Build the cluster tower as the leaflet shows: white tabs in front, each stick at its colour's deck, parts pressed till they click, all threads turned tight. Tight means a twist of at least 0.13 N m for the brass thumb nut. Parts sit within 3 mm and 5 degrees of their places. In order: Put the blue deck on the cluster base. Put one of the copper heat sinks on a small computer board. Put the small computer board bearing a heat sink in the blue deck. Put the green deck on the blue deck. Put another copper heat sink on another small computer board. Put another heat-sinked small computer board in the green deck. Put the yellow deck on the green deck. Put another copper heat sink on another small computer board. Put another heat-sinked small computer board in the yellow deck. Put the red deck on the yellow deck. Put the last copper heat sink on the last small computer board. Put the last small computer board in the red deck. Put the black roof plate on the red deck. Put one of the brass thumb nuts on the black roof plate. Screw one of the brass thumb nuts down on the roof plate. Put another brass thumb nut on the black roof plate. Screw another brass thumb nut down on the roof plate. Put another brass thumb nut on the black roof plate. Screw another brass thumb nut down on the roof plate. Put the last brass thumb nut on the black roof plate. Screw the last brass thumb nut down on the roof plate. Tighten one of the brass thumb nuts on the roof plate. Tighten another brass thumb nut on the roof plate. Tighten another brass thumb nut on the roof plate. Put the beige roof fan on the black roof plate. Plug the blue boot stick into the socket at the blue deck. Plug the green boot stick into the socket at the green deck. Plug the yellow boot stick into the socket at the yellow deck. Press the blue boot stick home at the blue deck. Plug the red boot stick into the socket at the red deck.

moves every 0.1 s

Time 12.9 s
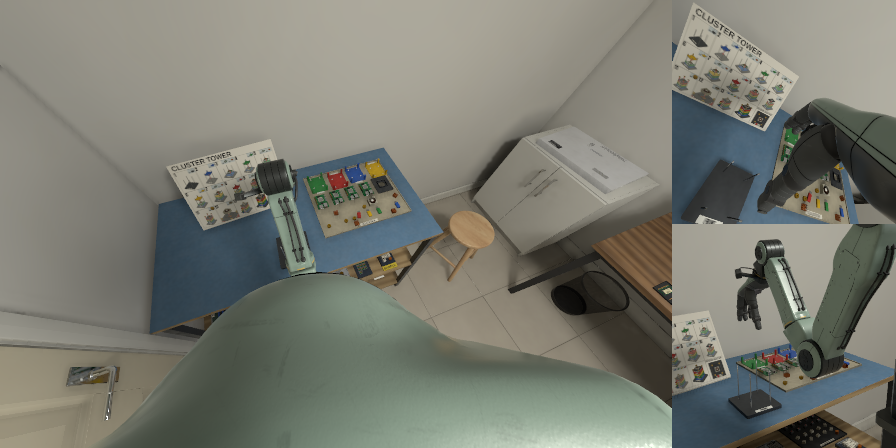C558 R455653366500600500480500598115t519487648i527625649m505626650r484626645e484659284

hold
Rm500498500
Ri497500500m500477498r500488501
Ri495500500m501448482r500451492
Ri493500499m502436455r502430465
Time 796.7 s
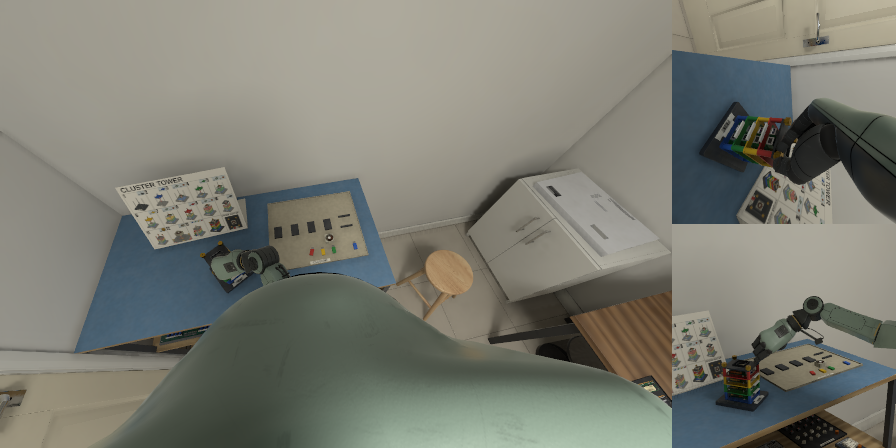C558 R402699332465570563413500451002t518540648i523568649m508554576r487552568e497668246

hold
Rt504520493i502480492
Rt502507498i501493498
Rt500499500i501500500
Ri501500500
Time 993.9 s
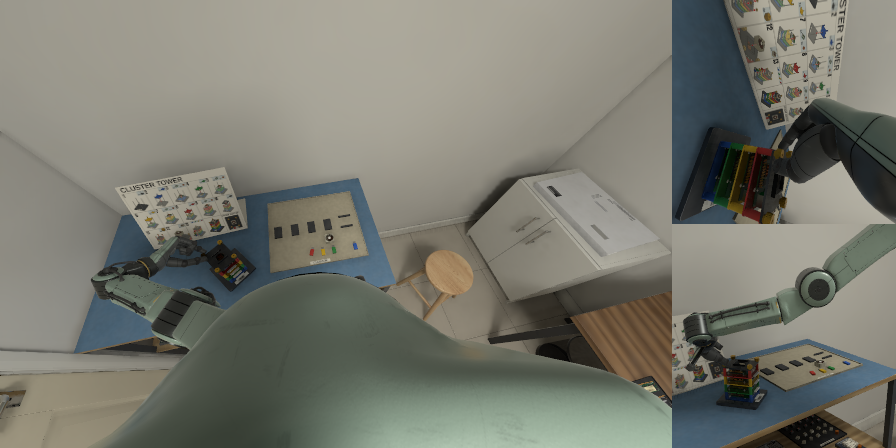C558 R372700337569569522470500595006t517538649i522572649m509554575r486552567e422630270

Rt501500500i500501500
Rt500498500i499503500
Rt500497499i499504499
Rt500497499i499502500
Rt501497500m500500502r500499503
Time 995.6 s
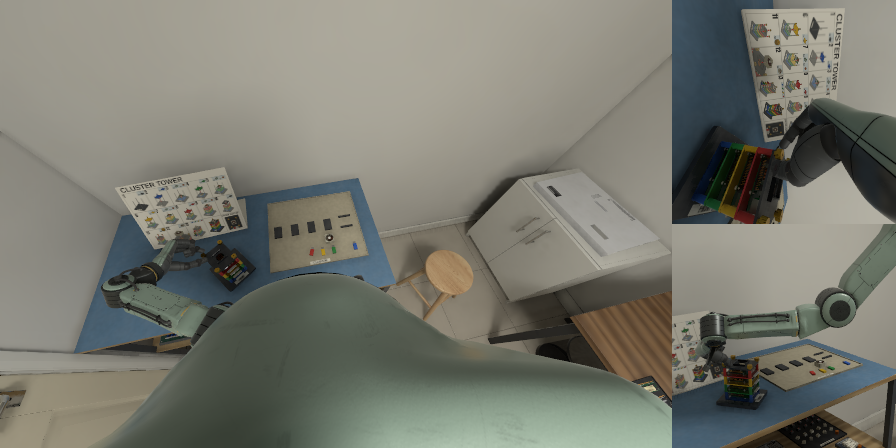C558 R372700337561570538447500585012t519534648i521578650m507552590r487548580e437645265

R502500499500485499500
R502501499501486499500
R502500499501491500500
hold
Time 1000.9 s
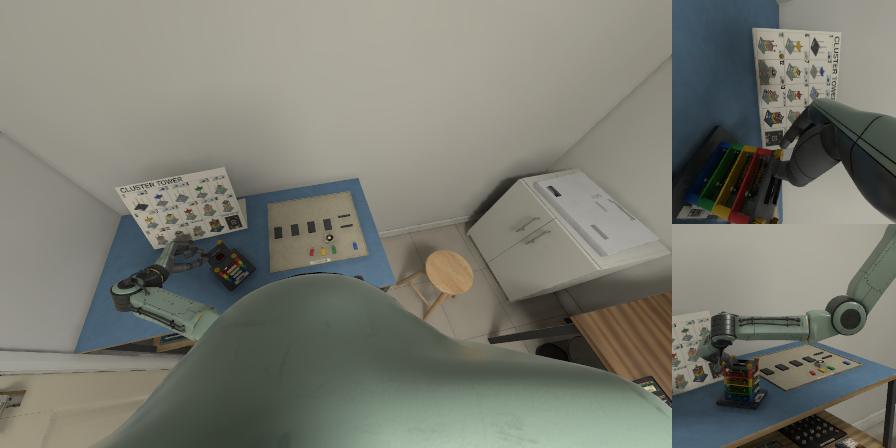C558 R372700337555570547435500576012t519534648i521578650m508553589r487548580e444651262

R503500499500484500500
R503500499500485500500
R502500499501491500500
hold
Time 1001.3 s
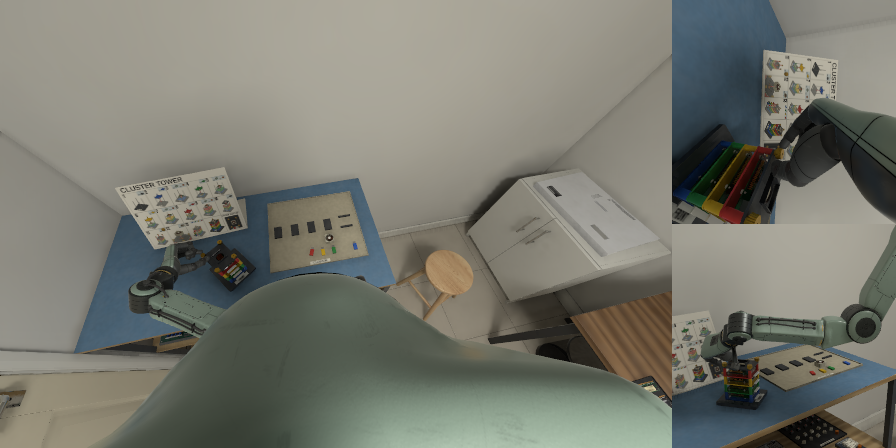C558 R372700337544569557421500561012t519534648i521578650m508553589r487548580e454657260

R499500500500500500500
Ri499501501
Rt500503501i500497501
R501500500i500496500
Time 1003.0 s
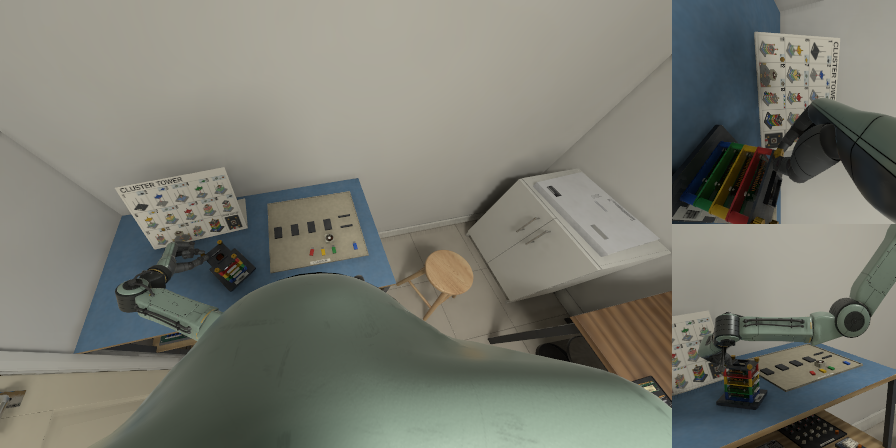C558 R372700337555569546436500577002t518540648i522569649m508553579r486549572e444651262

R498500501500516500500t506530488i505473488m500500497r500501497
R497500501500517500500
R497499501499517500500m500501498r500501498
R497499501499515500500
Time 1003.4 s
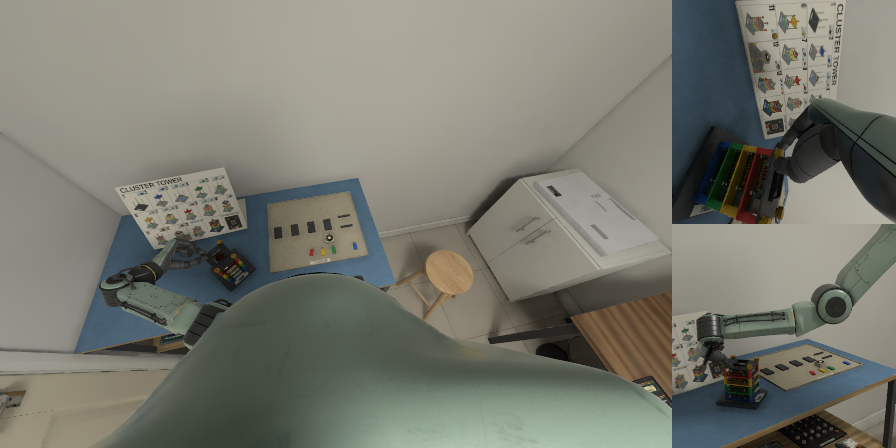C558 R372700337564569534454499589002t517540648i523569649m508553577r486550569e430640267

R498500502499513500500t508530488r500501499
R499499501500510500500
hold
Rt509531488i504475489
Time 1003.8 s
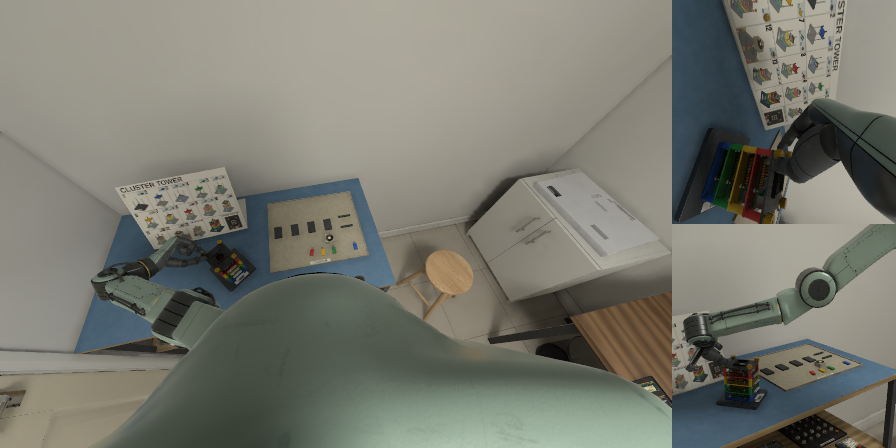C558 R372700337568569523470499595003t517539648i523569649m508554576r486551568e422630270

R499499499499501500500
hold
hold
hold
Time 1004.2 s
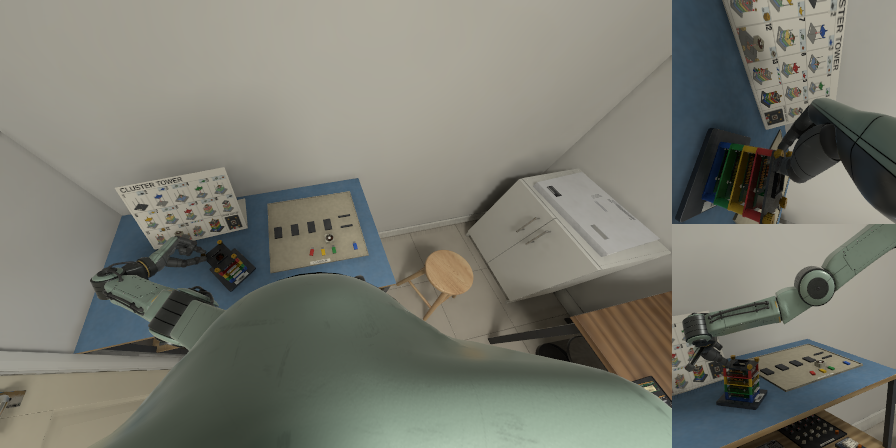C558 R372700337569569522470499595003t517539649i522569649m508554576r486551568e421629270

Rt505518494i502486495
Rt500502500i500499500
Rt500499500i500501500
hold
R501500500t501500499i500500499
Rt501499500i500500499
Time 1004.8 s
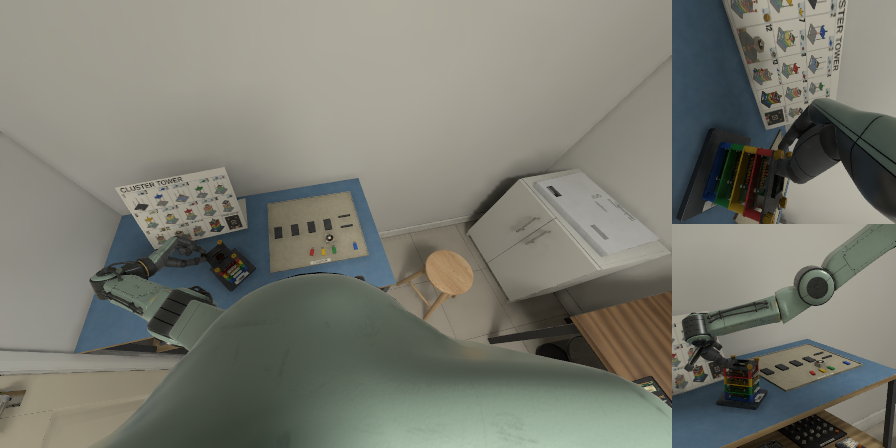C558 R372700337569569522470500595007t517537649i521571649m508554576r486551568e421628271

Rt500496500i499504500
Rt502495500i499506501m500498504r500498505
Rt502498500i499506501m500499505r500497508
Ri500503501m500499509r500497508
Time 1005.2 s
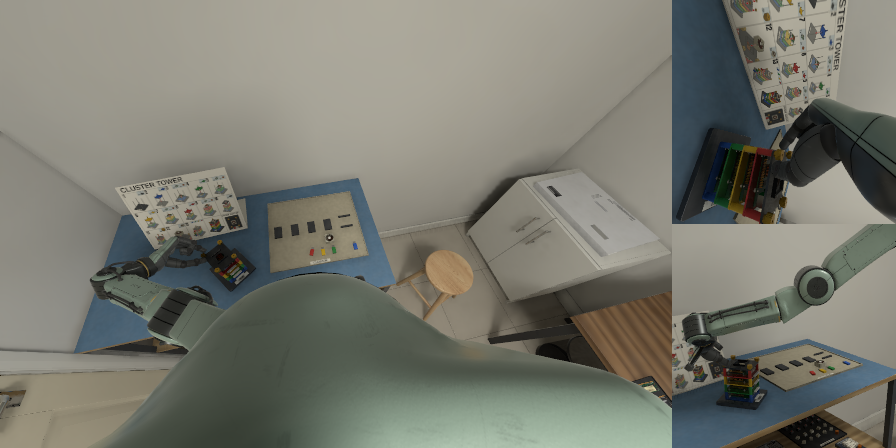C558 R372700337569569521470500596013t518533649i521577650m508552579r487549572e421628271

Rm500501506r500499506
Rt501501500m500500503r500500504
Rm499500503
Rm499500503
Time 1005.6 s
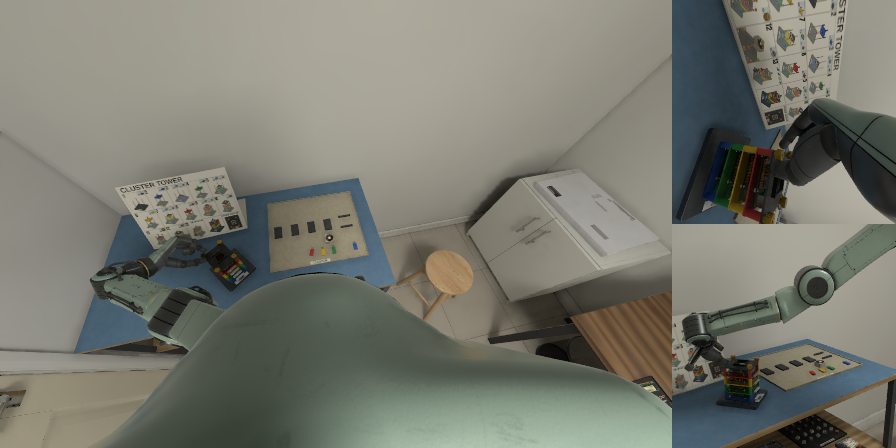C558 R372700337569569521470500596012t520534649i521578650m508552586r486548579e421628271

Rr500500501
R500500499500497500500m500500503
R500500499500493500500
R501500498500490500500
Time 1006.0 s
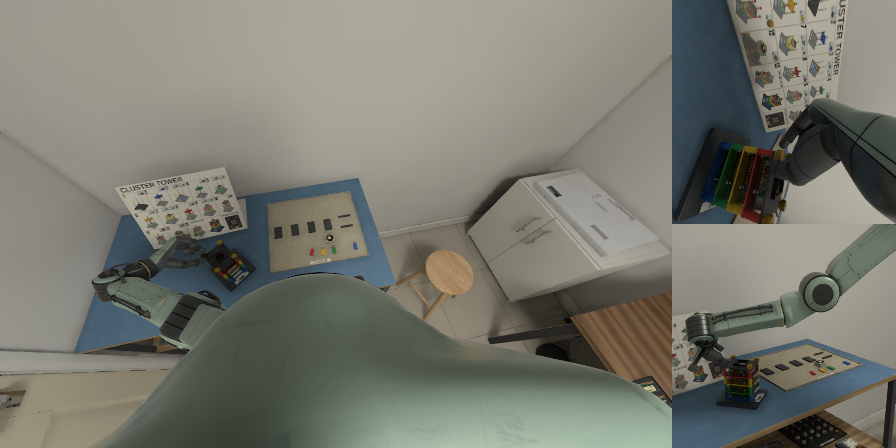C558 R372700337568569525466500594012t520534649i521578650m508552589r486548580e425633269

R502499498500487500500
R502500497500485500500
R502500498500484500500
R502500498500484500500
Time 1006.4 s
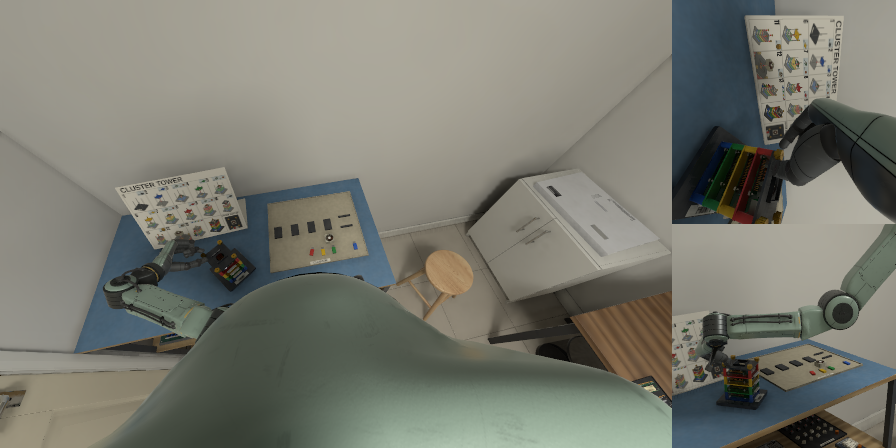C558 R372700337559570540443500582012t520534649i521578650m508552590r486548580e437646264

R503500498500485500500
R503500499500486500500
R502500500501491500500
hold
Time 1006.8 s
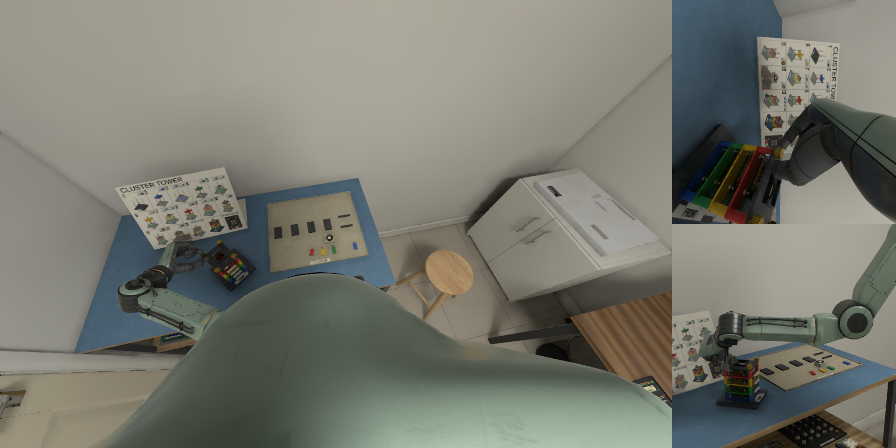C558 R372700337551570550430500572012t520534649i521578650m508552590r486548580e447653261

R499500500500499500500
Rt500501500i500498500
Rt500504500i500494500
Rt500505500i500494500
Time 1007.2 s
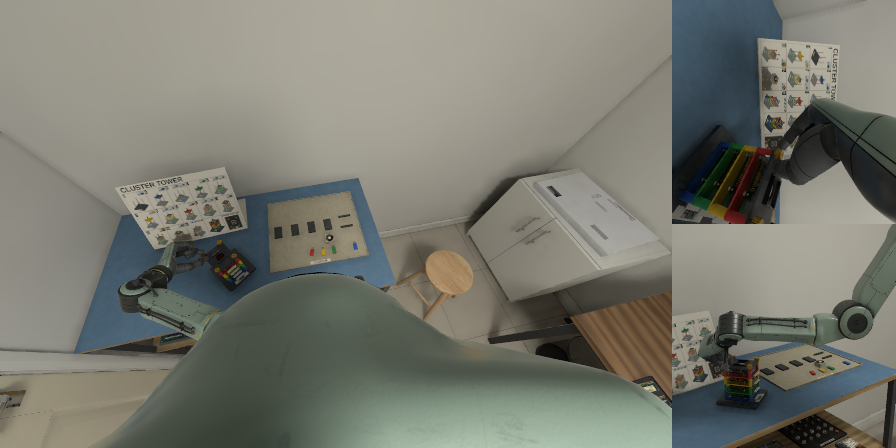C558 R372700337551570550430500571008t520536649i521574651m508552590r486548580e448653261

Ri501493500
Rt500504500i501493500
Rt500507498i501490497m500500499r500500499
Rt501519494i503480492m500500496r500500497
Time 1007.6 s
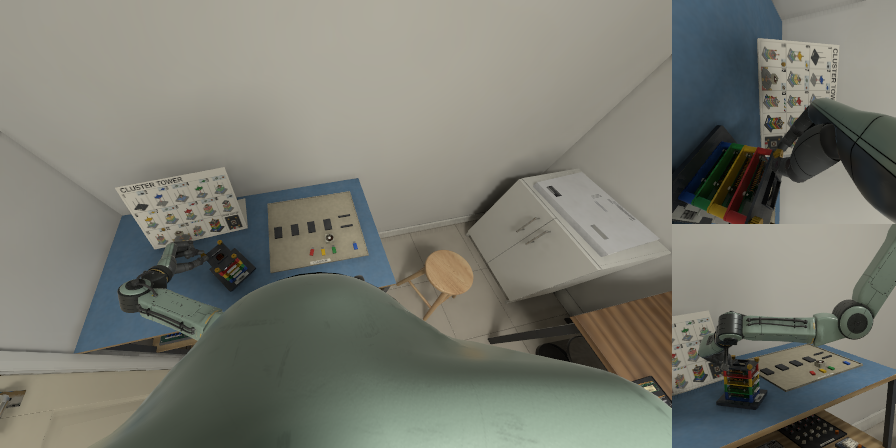C558 R372700337551570550430500571004t519539649i521571651m508552589r486548579e448653261

Rt503529488i505471486r500500496
R501500499500501500500t504529488m500500496r500500496
R500500500500505500500t504530488i505470486m500500496r500500497
R498501500500511499500t503529489m500500496r500500497
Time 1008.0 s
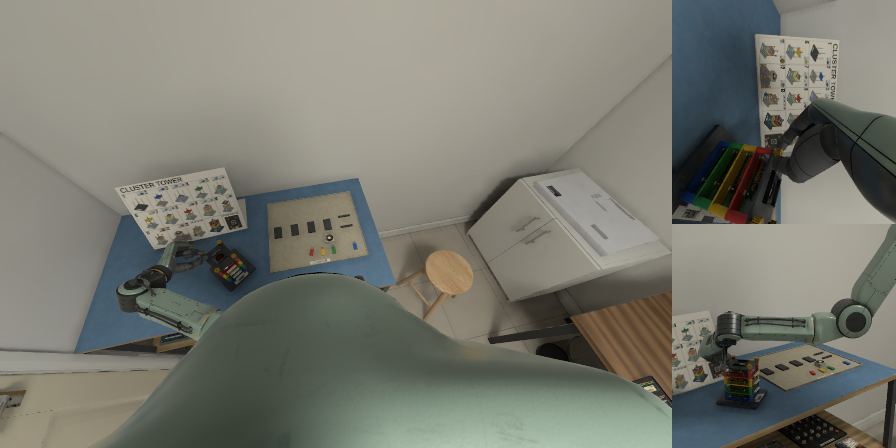C558 R372700337554570548434500575002t520541648i523570650m508553583r487548574e446652262

R497501501499515499500m500500496r500501497
R497500501499516500500t504529489m500500496r500501497
R498499501500516500500t506529489r500501497
R498499501500516500500t507530488i506471487m500500497r500501497
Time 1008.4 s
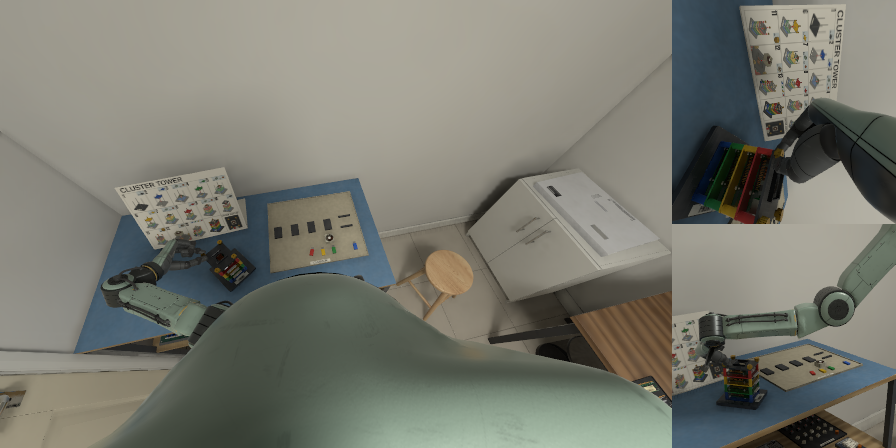C558 R372700337564569534454500589002t518540648i522569650m508553579r486549570e434643265

R498499501500515500500
R499499502499514500500m500501497r500501498
R500499501499511500500
hold
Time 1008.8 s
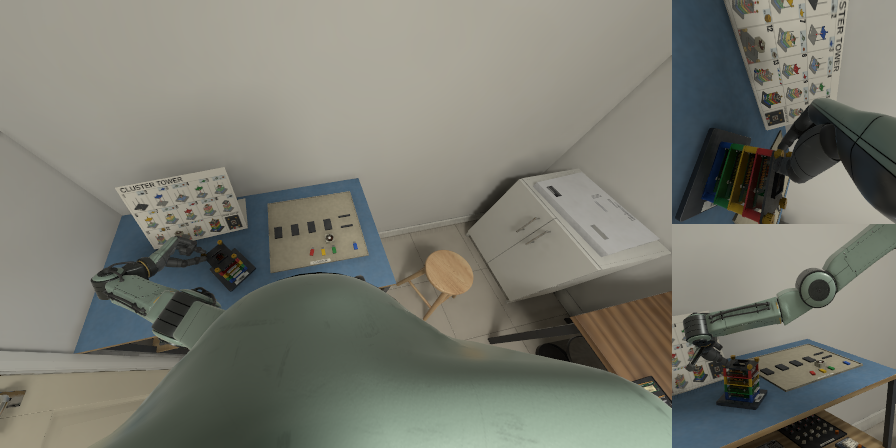C558 R372700337568569522469500595003t517539648i522569650m508554576r486551568e422630270

hold
Rt508531488i505473488r500501499
hold
Rt505518495i503484495
Rt500502500i499498500r500499501
Rt499500500i499500500
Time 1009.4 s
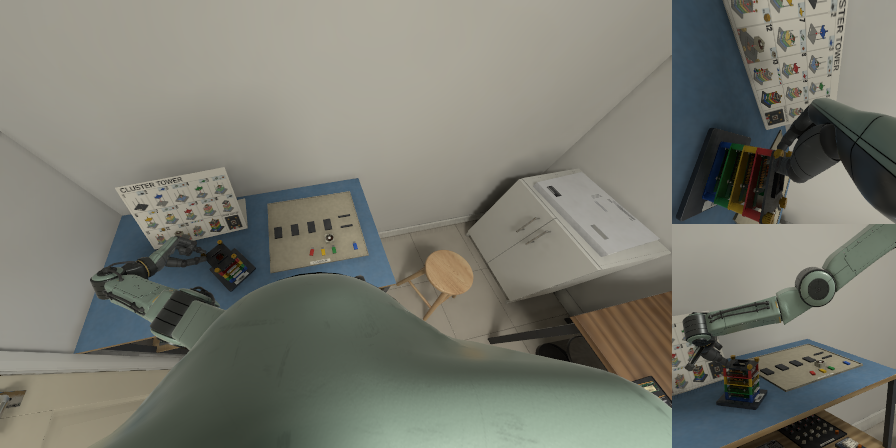C558 R372700337568570522470500595004t518539649i522570651m508554576r486551567e422629270

Rt499499499i499500499
Rt500499499i500500499
Ri500500499
Rt500496500i499503499
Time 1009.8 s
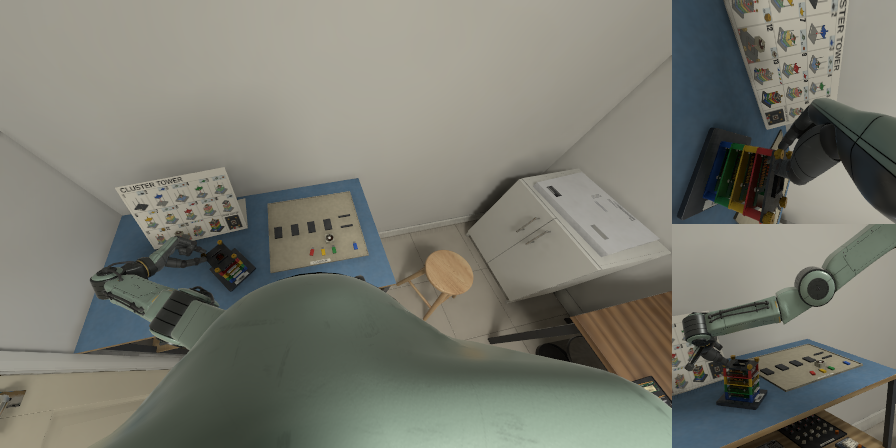C558 R372700337569570521470500595007t517537648i521572650m508554576r486550568e422629270

Rt501496501i499506500m500499506r500499505
Rt502498500i499507500m500499505r500498507
Rt502500500i499503500m500499509r500498508
Rr500499506
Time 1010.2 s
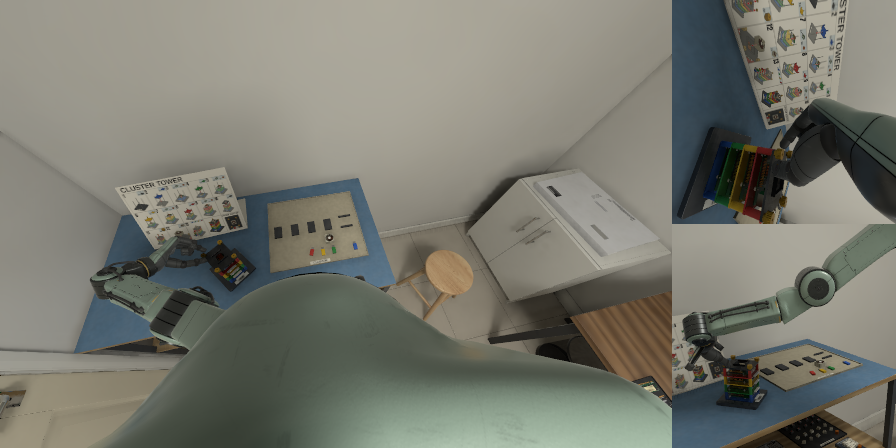C558 R372700337569570521470500595012t518534648i520579650m508552582r486548575e422629271

Ri500499500m500501505r500500504
Rm500500503
Rm500500503r500500501
Rr500500501
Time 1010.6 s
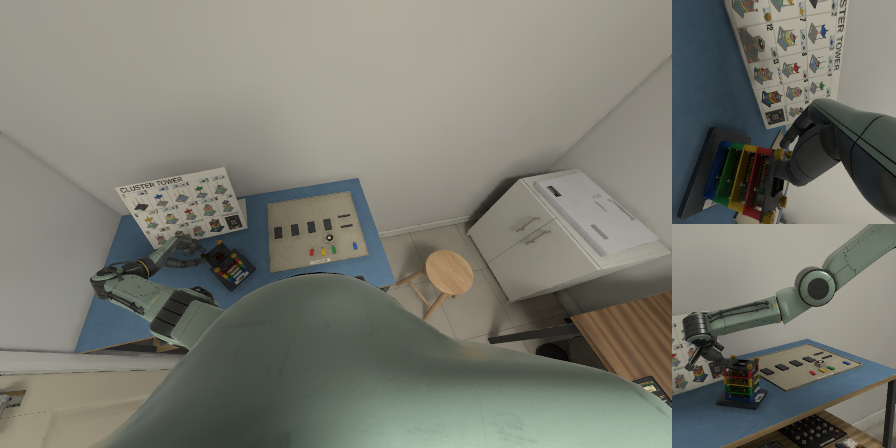C558 R372700337569570521470500595012t519534648i520578650m508552588r486548579e422629271

R500500500500498500500m500500502
R500500499500493500500
R500500498501488500500
R502500498501486500500
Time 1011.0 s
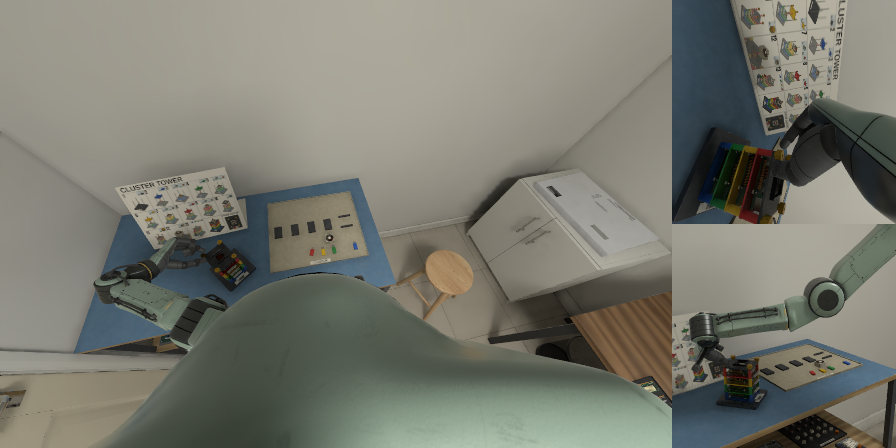C558 R371700337565570530458500591012t519534648i520578650m508552589r486548580e428636268

R502500498500485500500
R502500498500484500500
R502500499501483500500
R502501499501483500500
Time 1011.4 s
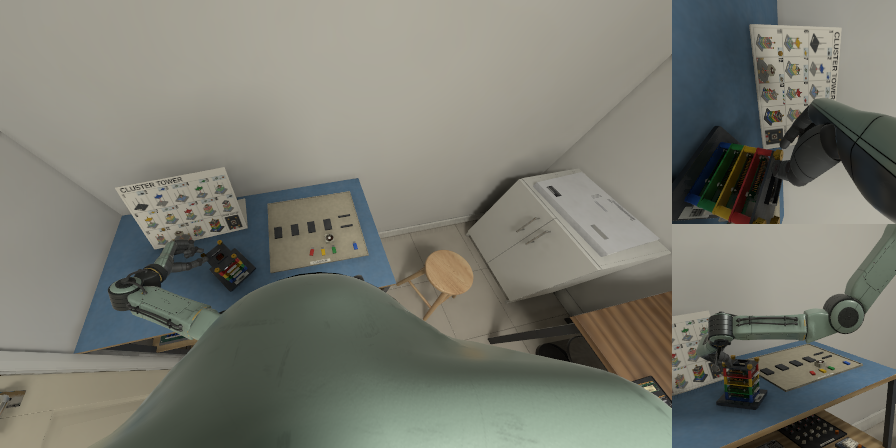C558 R372700337556569545437500578012t519534648i520578650m508552589r486548580e441649263

R503500498500484500500
R503500498500485499500
R502500499500486500500
R501500500500491500500
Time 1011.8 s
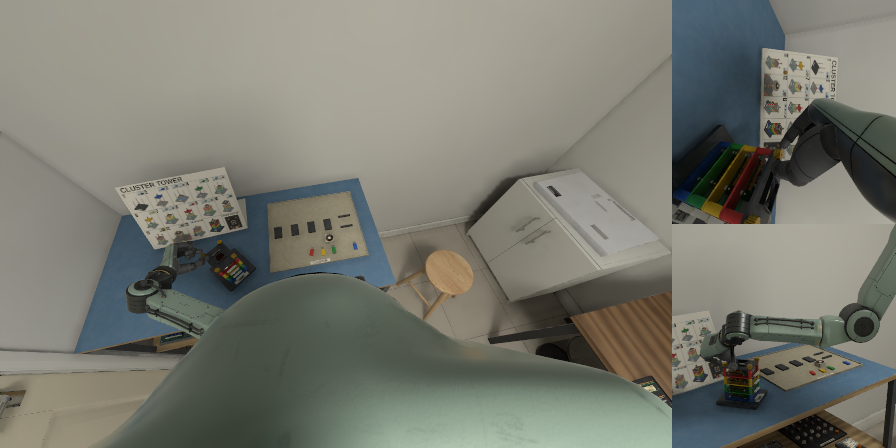C558 R372700337545569556422500562012t519534648i520578650m508552589r486548580e452656260

hold
hold
hold
Rt500504500i500497500
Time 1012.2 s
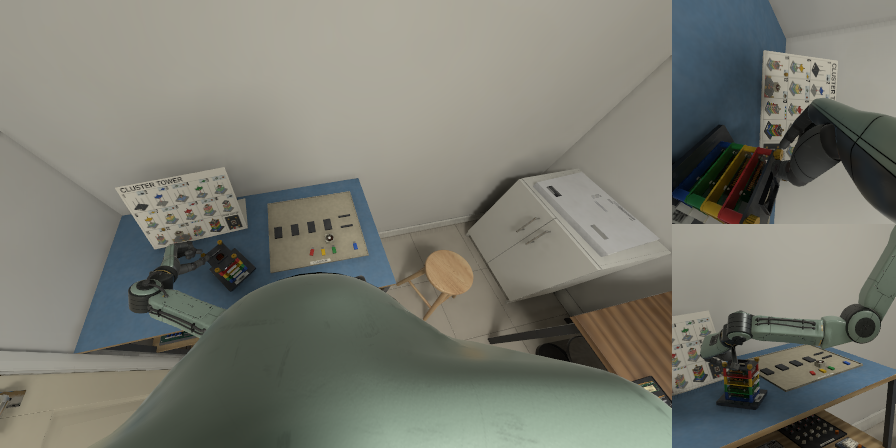C558 R372700337545569557421500561012t519534648i520578650m508552589r486548580e454657260

hold
Rt500504500i500496500
Rt500501500i500496500
Rt500499500i500496500
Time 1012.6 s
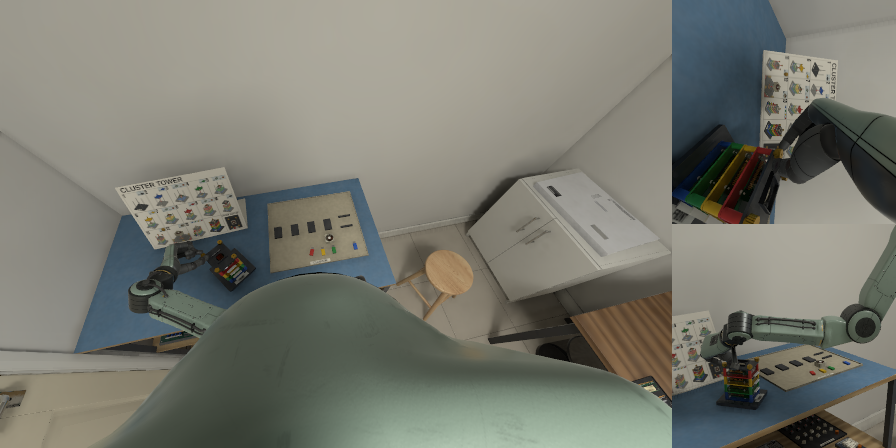C558 R372700337545569557421500562006t519537649i521573650m508552589r486548580e453657260

Ri500496500
Ri500496500
Rt501504499
Rt502515496i502487495m500500497r500500498
Rt503525492i504477490m500499496r500500496
Rt503529489i505473487
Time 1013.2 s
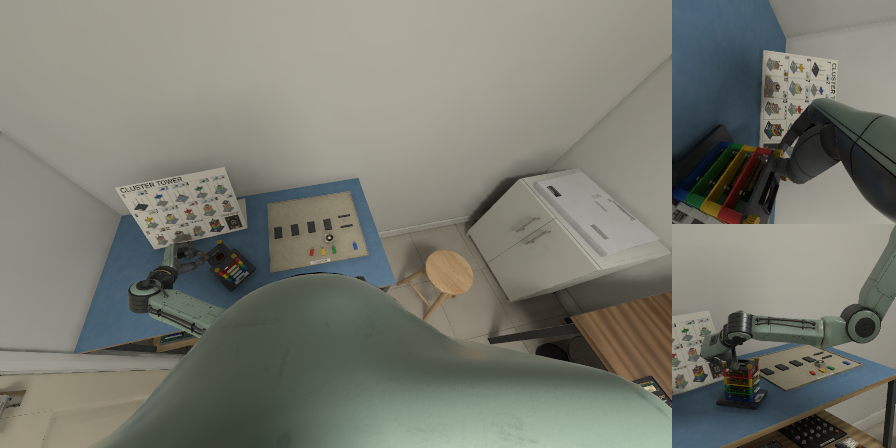C558 R372700337545569557421500562003t519539648i522570650m508552587r486548578e453656260

Rt503529489i505473488m500500496r500500496
R500500500500506500500m500500496r500500497
R499501500500512500500m500500496r500500497
R498501501500515500500m500500496r500501497
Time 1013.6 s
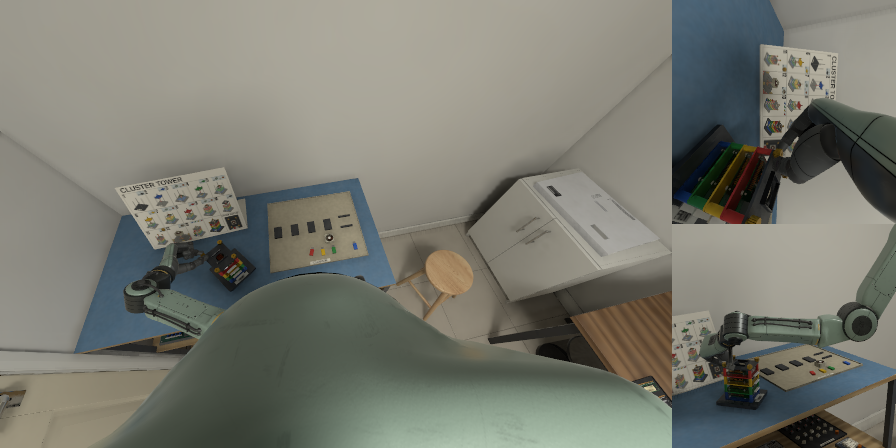C558 R372700337549569553427500568002t519540648i523569650m508552582r487548573e449654261

R498500502500517500500
R499500502499517500500t505529489m500500496r500501497
R499500502499517500500
R498500502500517499500t507528489m500501498r500501497
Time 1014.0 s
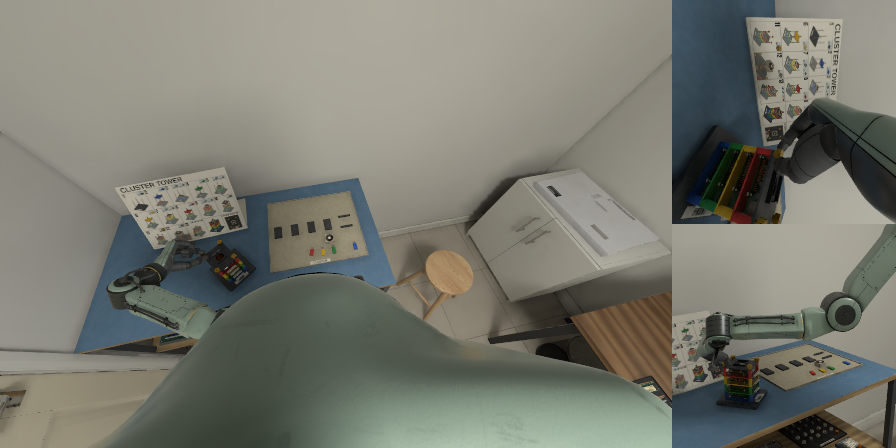C558 R372700337560570539447499585002t517540648i523569650m508552578r486550570e437646264

R497500501500516499500
R497499501499514500500m500502499r500502498
R497499501499513500500
R498499500500510500500
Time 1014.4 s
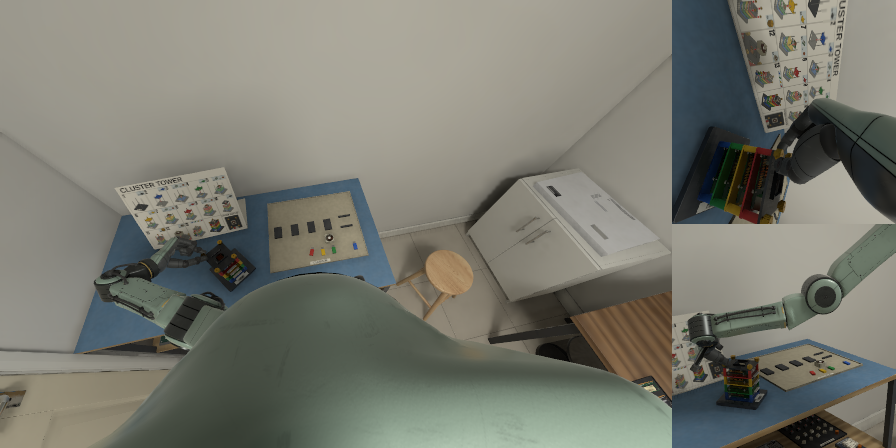C558 R372700338568569525466500594003t516539648i523568649m508554576r486552567e424632269

Rt509530489
R498499499499502500500
R499499499
hold
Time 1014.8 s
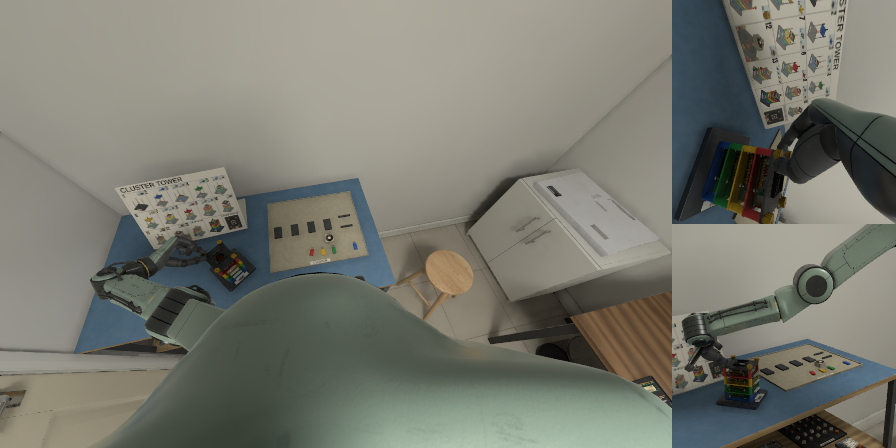C558 R372700338569569522471499596003t517539648i523568649m508554576r486552567e420627271

Rt506519494i502484494
Rt501503499i500497499
Rt500499500i500501500
hold
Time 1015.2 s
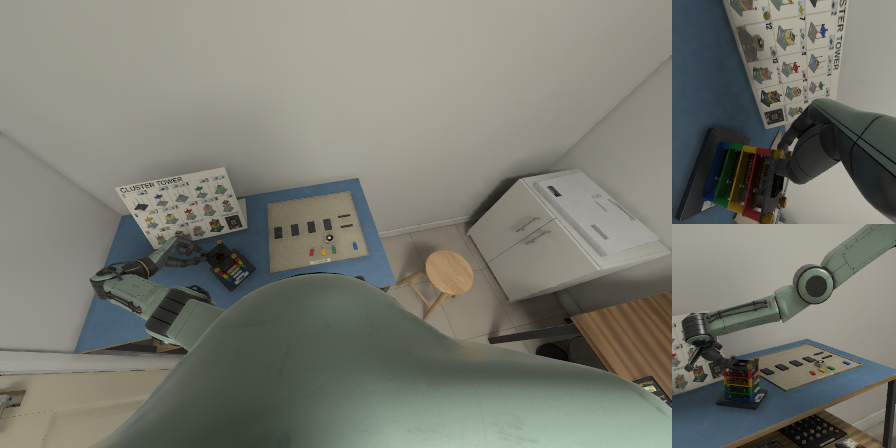C558 R372700337569569521471500596006t517537649i523571650m508554576r486552567e420627271

Rt500499500
Ri500500499
Rt500496500i499503500
Rt501497500i498506500m500499505r500498505
Rt502498500i498506500m500500507r500498506
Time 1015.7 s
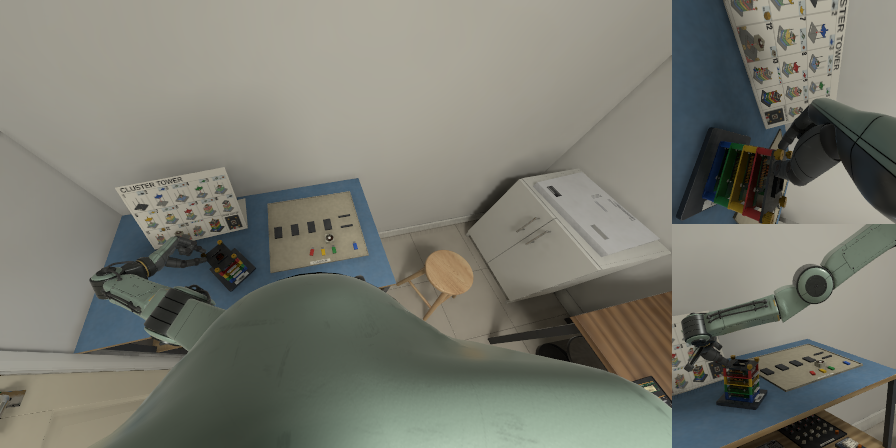C558 R372700337569569521471500596010t517535649i522573649m508554576r486552567e420627271

Rt502500500i499503500m500499505r500499506
Rm500497505r500499507
Rm500498505r500499506
Rr500499505
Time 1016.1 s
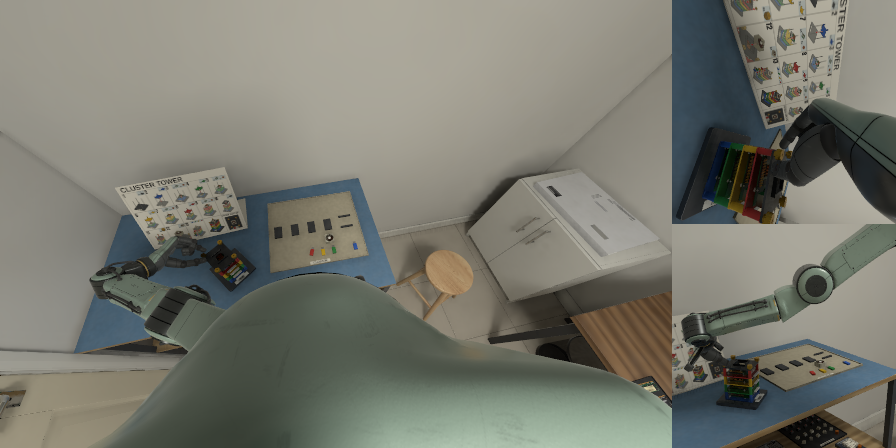C558 R372700337569569521471500596011t519534648i521578650m508551585r487549577e420627271

Rt501501500m500500503
Rm500501502
R500500500500498501500
R500500499500494501500m499501501
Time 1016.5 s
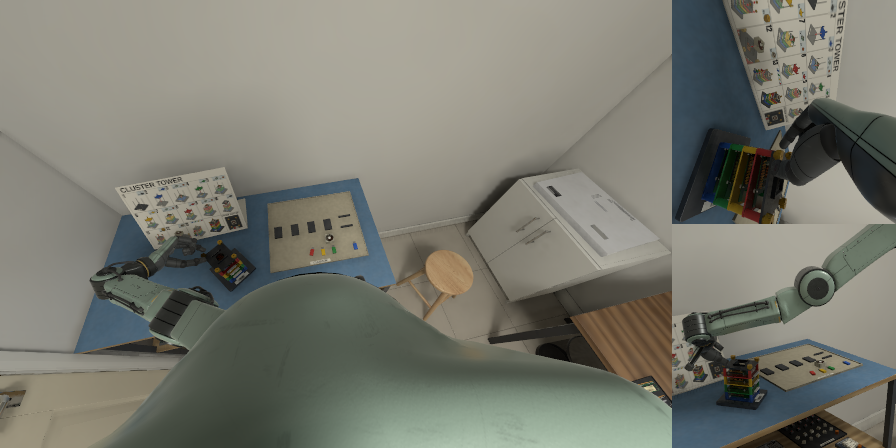C558 R372700337568570523469500595011t519535648i521577650m508552588r487549580e422629271

R501500498500490500500m499501501
R501500498500487500500
R502500498500485500500
R503500497500484500500
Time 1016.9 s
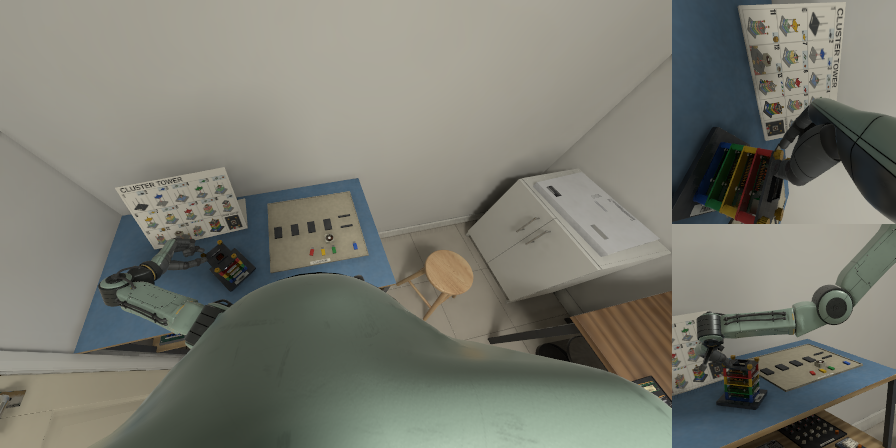C558 R371700337562570536450500586011t519535648i521577650m508552589r487549580e433642266

R502500498501484500500
R502500499501486500500
hold
R501501500500498500500
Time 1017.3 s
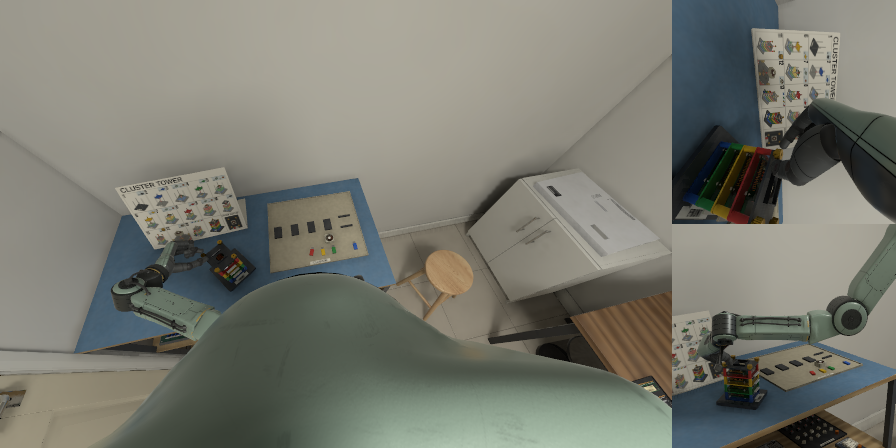C558 R372699337555570546437500577011t519535648i521577650m508552589r487549580e443650263

hold
Rt500502500
Rt500504500i500497500
Rt500504500
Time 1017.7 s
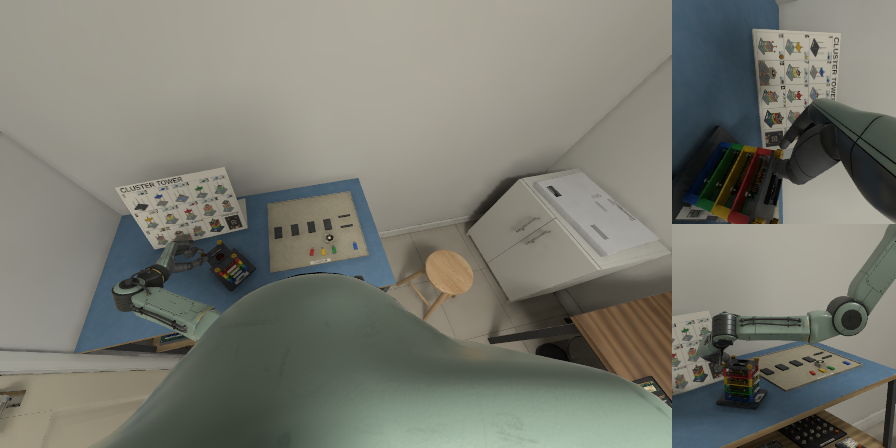C558 R372700337555570546437500577008t519537649i521576650m508552589r487549580e443650262

Rt500504500
Rt500499500i500497500
hold
Ri500497501
Ri500497501
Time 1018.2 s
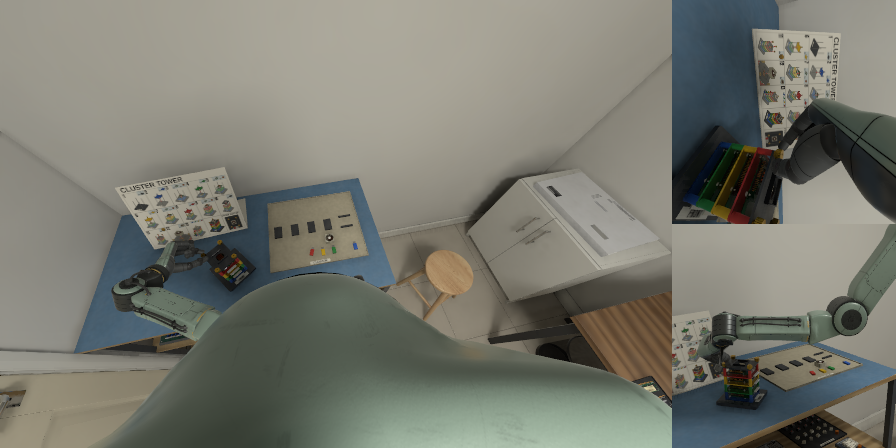C558 R372700337555570546437500577007t519536649i521573651m508552589r487549580e443650262

Ri500495500
Rt500503500
Rt501515496i502485495m500500498r500500498
Rt503525491i505475489m501500496r500500496
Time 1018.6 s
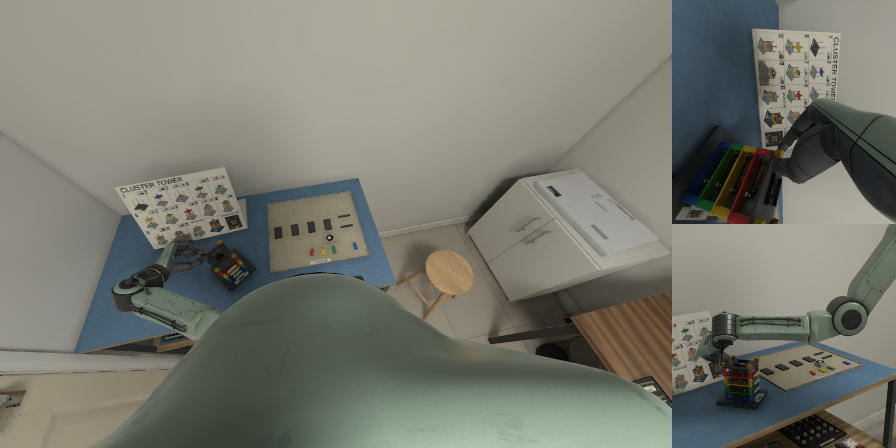C558 R372700337555570546437500577004t519538648i521570651m508552588r487549579e443650262

R500500500500503500500t504530489i506470486
R499500500500509500500t503528489m500500496r500500496
R497500501499515500500t503529489i503470486m500500496r500500497
R497500501499517500500m500500496r500500497
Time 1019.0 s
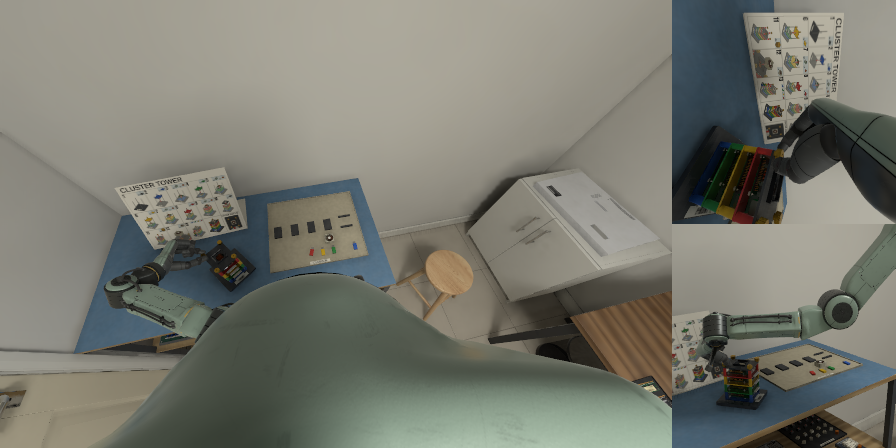C558 R372700337562570536450500586003t518539648i523569650m508553583r487549574e437645265

R497499501500517500500t505529489i505471487m500500496r500501497
R498499501500515500500
R498500501499513500500m500500496r500501497
R499499500499509500500
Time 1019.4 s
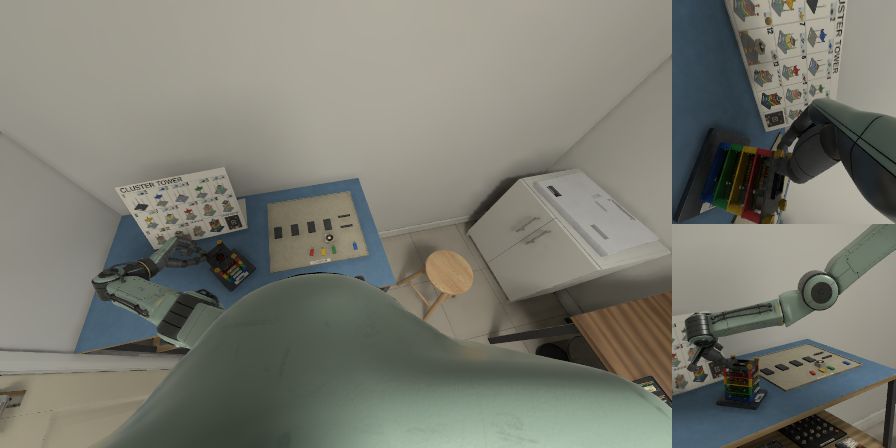C558 R372700337568570523469499595003t517538649i523568650m508553578r486550570e424632269

Rt507531488i504472487m500501497r500501497
hold
hold
Rt505521493i503482493
Rt501505499i501495499
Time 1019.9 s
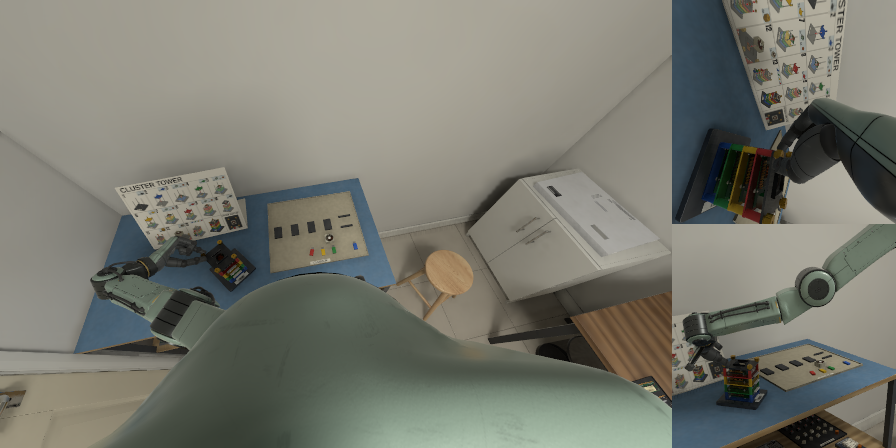C558 R372700337568570522470500595004t518538649i523568650m508554576r486551568e422629270

Rt500499500i500501500r500500501
hold
Ri500500499
Rt500499500
Rt500496500i500502500
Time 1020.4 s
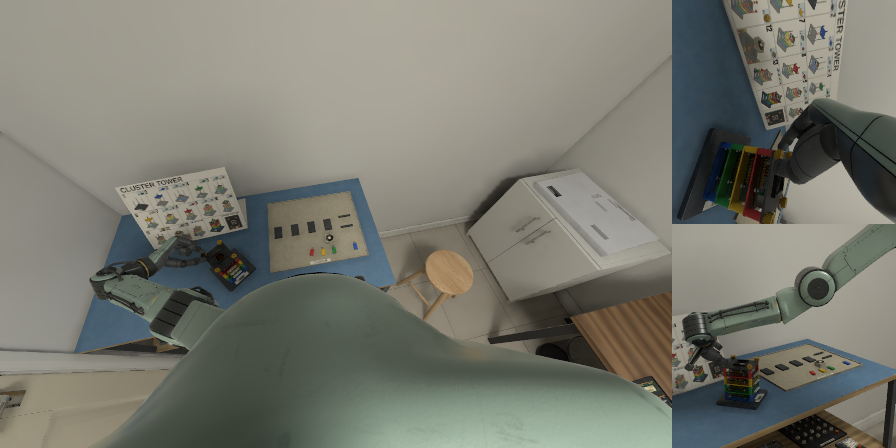C558 R372700337568570521470500595007t517537649i522572650m508554576r486551569e422629270

Rt501495500i499506500m500501504r500498504
Rt502497500i498507500m500500506r500499506
Rt501500500i498505500m500497507r500499507
Rt501502500i499501500m500499507r500499506
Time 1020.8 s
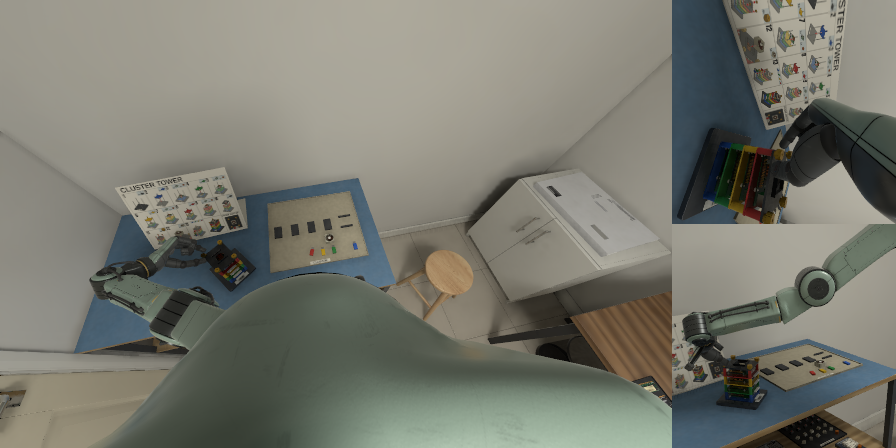C558 R372700337568570521470500595013t519533649i521578650m508552583r487549576e422629271

Rm500501504r500499505
Rm500502504
Rm500500503
hold
